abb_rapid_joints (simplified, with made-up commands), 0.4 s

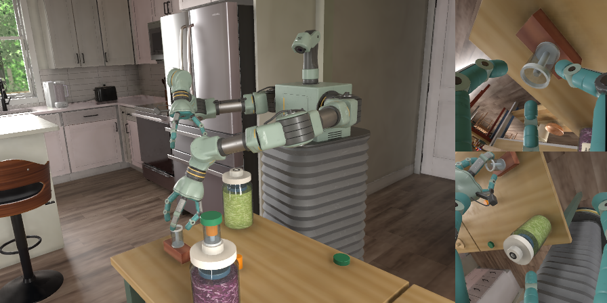R joints 83 27 -54 93 -132 119 -22, 555 -67 309, 15 43 -89, -67 -61 -41, 142, tips 0 -80 147, 69 40 147, -69 40 147. L joints 91 28 -106 77 -125 67 -146, 686 170 109, 44 -4 -90, -90 8 -44, 62, tips 0 39 147, 34 -19 147, -33 -19 147. Torso joints 389. Base. Camera 994 1159 597, -43 -86 -26, -89 46 -5
T_ROB_R: MoveAbsJ [83.3,27.0,-53.7,92.6,-131.9,118.5,-21.9], v10, fine, tool0;
T_ROB_R: g_MoveTo 142.1;
T_ROB_R: Set_thumb [0.0,-80.0,147.1];
T_ROB_R: Set_index [69.5,40.1,146.9];
T_ROB_R: Set_middle [-69.0,40.0,146.7];
T_ROB_L: MoveAbsJ [91.4,27.8,-106.2,77.1,-124.8,67.3,-146.2], v10, fine, tool0;
T_ROB_L: g_MoveTo 61.6;
T_ROB_L: Set_thumb [0.0,39.3,147.0];
T_ROB_L: Set_index [33.6,-19.0,146.6];
T_ROB_L: Set_middle [-33.2,-19.4,146.7];
Set_torso [388.6];
Set_base [0.0,0.0,0.0];

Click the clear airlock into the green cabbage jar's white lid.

T_ROB_R: MoveAbsJ [83.3,27.0,-53.7,92.7,-131.9,118.6,-21.9], v10, fine, tool0;
T_ROB_R: Set_index [69.1,39.7,146.7];
T_ROB_R: Set_middle [-69.8,39.7,146.8];
T_ROB_L: MoveAbsJ [88.0,27.1,-106.5,75.5,-126.5,64.2,-144.4], v100, fine, tool0;
T_ROB_L: g_MoveTo 50.1;
T_ROB_L: Set_thumb [0.0,32.1,147.0];
T_ROB_L: Set_index [29.6,-17.0,146.6];
T_ROB_L: Set_middle [-29.1,-16.4,146.7];
Set_base [0.1,0.0,0.0];
